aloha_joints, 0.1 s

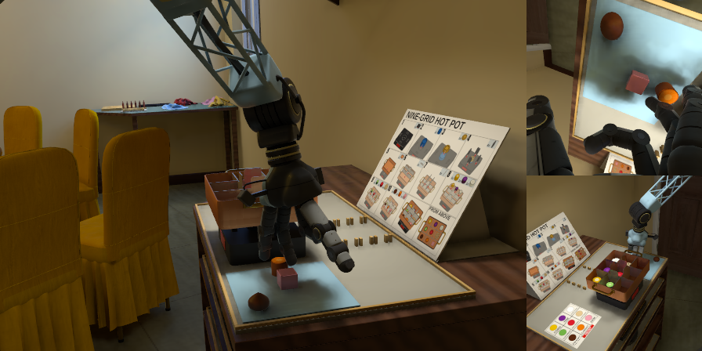R joints 60 65 56 110 -90 54 -47, 678 -257 70, 12 -20 -97, -3 98 -20, 152, tips 0 -117 161, 30 115 165, 0 66 178, -30 -25 119. Torso joints 586. Camera 254 -1009 424, 40 89 -23, 90 -42 -4
[1.054, 1.138, 0.982, 1.913, -1.568, 0.947, -0.817, 1.00, 0.000, -0.117, 0.161, 0.030, 0.115, 0.165, 0.000, 0.066, 0.178, -0.030, -0.025, 0.119, 0.586]

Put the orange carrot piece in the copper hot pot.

[1.050, 1.143, 0.978, 1.908, -1.572, 0.944, -0.815, 1.00, 0.000, -0.117, 0.161, 0.030, 0.115, 0.165, 0.000, 0.066, 0.178, -0.030, -0.025, 0.120, 0.586]
